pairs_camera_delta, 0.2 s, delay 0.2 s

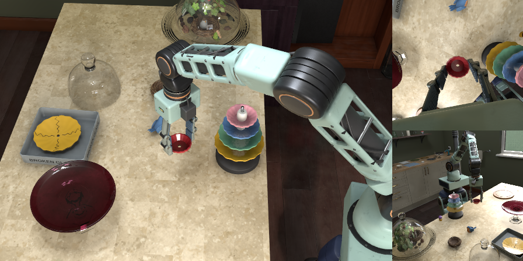R -44 26 1257, 0 64 77, 76 -49 42, 61. Base. Camera 1143, 0 -64 -77

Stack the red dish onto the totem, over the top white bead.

position x=+75 y=-59 z=-20 rotation rx=-0.1 ry=+0.3 rz=-0.2 grip=-5
